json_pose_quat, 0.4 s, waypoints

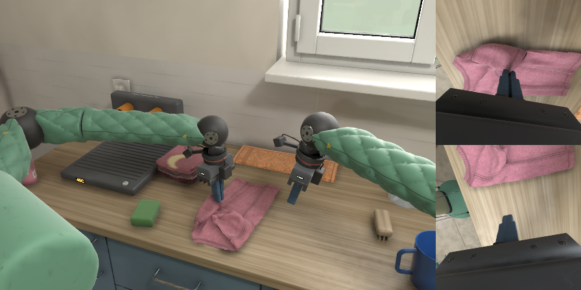R 733 -188 132, 0 24 -97, 100 0 0, 0. L 754 32 64, 0 -7 -100, 97 -26 2, 3. Camera -114 -372 744, 80 37 -47, 41 -91 -2
{"right": {"position": [0.733, -0.188, 0.132], "rotation": [0.086, -0.701, -0.703, -0.085], "gripper": 0.000}, "left": {"position": [0.754, 0.032, 0.064], "rotation": [0.029, 0.792, 0.609, -0.020], "gripper": 0.003}}

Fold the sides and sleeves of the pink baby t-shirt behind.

{"right": {"position": [0.732, -0.187, 0.132], "rotation": [0.085, -0.700, -0.704, -0.084]}, "left": {"position": [0.752, 0.028, 0.064], "rotation": [0.026, 0.803, 0.595, -0.021], "gripper": 0.000}}
